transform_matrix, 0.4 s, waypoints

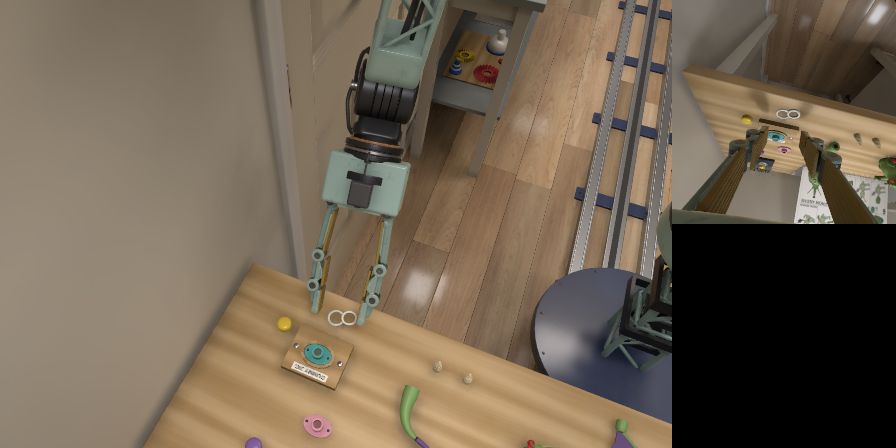R 638 478 63, -10 69 -72, -99 -15 -1, 62. Camera 479 838 854, 24 -52 -82, -91 -42 0
matrix: 0.116 -0.988 -0.099 0.638 -0.709 -0.152 0.689 0.478 -0.696 -0.009 -0.718 0.063; gripper: 0.062

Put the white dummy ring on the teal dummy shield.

matrix: 0.200 -0.961 -0.193 0.637 -0.692 -0.278 0.666 0.472 -0.694 0.001 -0.720 0.052
